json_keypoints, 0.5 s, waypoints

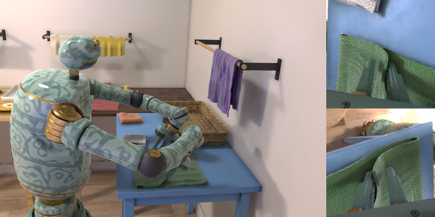R 459 -133 35, -53 1 -85, -85 0 53, 20. L 461 111 31, -53 1 -85, 85 -1 -53, 20. Base. Camera 263 -1225 715, 16 93 -33, 99 -15 4
{"right": {"points": [522.4, -134.2, 136.4, 475.5, -133.1, 24.1, 441.6, -133.0, 45.5]}, "left": {"points": [525.1, 109.7, 132.9, 478.0, 110.3, 20.7, 444.1, 110.8, 42.1]}, "base": [0.0, 0.0, 0.000]}

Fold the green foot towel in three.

{"right": {"points": [491.8, -134.8, 149.1, 485.4, -133.4, 27.6, 446.2, -133.1, 36.3]}, "left": {"points": [494.9, 111.3, 146.4, 488.2, 110.9, 24.9, 449.2, 111.5, 33.7]}, "base": [0.1, 0.0, 0.000]}
